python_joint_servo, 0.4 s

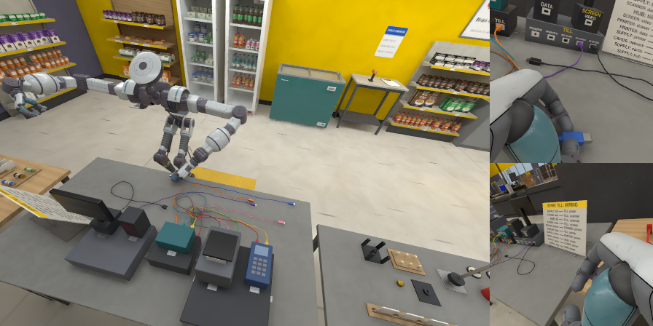R joints 115 97 -66 91 145 -77 -3, 564 -557 307, -21 73 -65, 96 27 0, 10, tips 24 36 133, 26 80 135, 9 54 92. L joints 117 90 -103 120 97 -16 39, 631 341 13, 7 -72 -70, -99 -10 1, 3, tips 24 -40 133, 27 -72 136, 9 -55 86. Torso joints 292. Base. Camera 1447 923 1013, -74 -8 -67, -19 98 9
right.servo_j([1.998, 1.688, -1.156, 1.591, 2.530, -1.348, -0.057])
right.gripper.move(0.010)
right.move_thumb(0.024, 0.036, 0.133)
right.move_index(0.026, 0.080, 0.135)
right.move_middle(0.009, 0.054, 0.092)
left.servo_j([2.035, 1.576, -1.802, 2.096, 1.696, -0.275, 0.673])
left.gripper.move(0.003)
left.move_thumb(0.024, -0.040, 0.133)
left.move_index(0.027, -0.072, 0.136)
left.move_middle(0.009, -0.055, 0.086)
torso.move(0.292)
base.move(0.000, 0.000, 0.000)

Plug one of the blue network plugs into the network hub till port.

right.move_index(0.026, 0.081, 0.135)
left.servo_j([2.079, 1.620, -1.688, 2.145, 1.533, -0.399, 0.949])
left.gripper.move(0.000)
left.move_thumb(0.027, -0.064, 0.121)
left.move_index(0.032, -0.049, 0.121)
left.move_middle(0.009, -0.055, 0.079)
